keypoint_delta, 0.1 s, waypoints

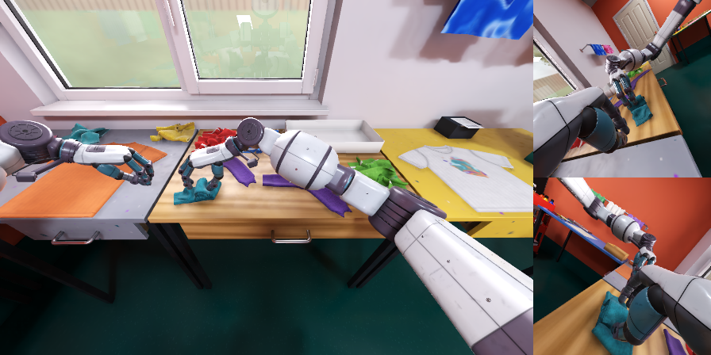R -225 420 430, -38 92 -7, -91 -39 -15, 43, tips 21 26 153, 30 89 154, 6 89 154. L -400 396 426, 34 93 12, -88 36 -29, 0, tips 19 -52 152, 31 -65 155, 6 -65 154. Base. Head 0 42. Camera 1222, 0 67 74, 100 0 0

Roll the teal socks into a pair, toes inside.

R507503500481495498492491502t500502500i500500500m500499499 L499500500497501500505497503t502499500i500502500m500500501 B500500500 E498501
